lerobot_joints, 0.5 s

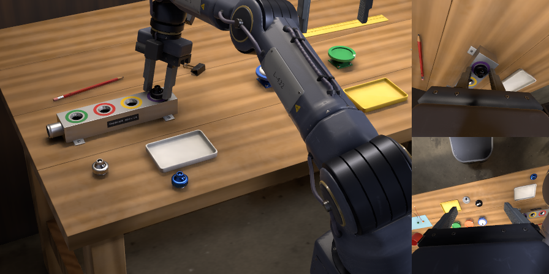R joints -35 40 13 71 -22 85 50, 441 66 290, 0 0 -100, 0 100 0, 110. L joints -1 76 -40 25 6 86 116, 657 336 57, -15 21 -97, -81 -59 0, 41. Torso joints 523. Camera -518 657 876, 74 -27 -61, -33 -94 2
{"right_j1.pos": -34.7, "right_j2.pos": 40.1, "right_j3.pos": 12.7, "right_j4.pos": 70.5, "right_j5.pos": -22.2, "right_j6.pos": 85.4, "right_j7.pos": 50.3, "right_grip.pos": 100, "left_j1.pos": -0.7, "left_j2.pos": 76.5, "left_j3.pos": -40.0, "left_j4.pos": 24.6, "left_j5.pos": 5.5, "left_j6.pos": 86.0, "left_j7.pos": 115.9, "left_grip.pos": 37, "t1.pos": 523.3}

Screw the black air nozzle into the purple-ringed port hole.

{"right_j1.pos": -34.7, "right_j2.pos": 40.2, "right_j3.pos": 12.7, "right_j4.pos": 70.5, "right_j5.pos": -22.2, "right_j6.pos": 85.5, "right_j7.pos": 50.3, "right_grip.pos": 100, "left_j1.pos": -2.8, "left_j2.pos": 74.1, "left_j3.pos": -39.7, "left_j4.pos": 30.9, "left_j5.pos": 4.0, "left_j6.pos": 80.5, "left_j7.pos": 108.6, "left_grip.pos": 25, "t1.pos": 523.3}
